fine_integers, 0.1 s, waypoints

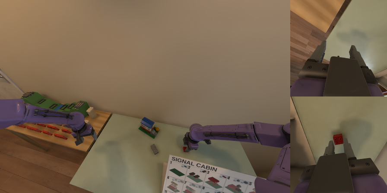R 385 -335 52, 1 0 -100, 99 -15 1, 31. L 474 324 142, 0 0 -100, 9 -100 0, 73. Base. Camera 134 -10 769, 75 -8 -65, -11 -99 0
38537,-33503,5214,23792,20483,150,3060,47441,32427,14186,-31375,-1474,-21,7348,0,0,0

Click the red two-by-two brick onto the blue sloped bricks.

38359,-33679,5129,23799,20431,97,3060,47479,32479,14146,-31374,-1474,-20,7348,-3,0,-10
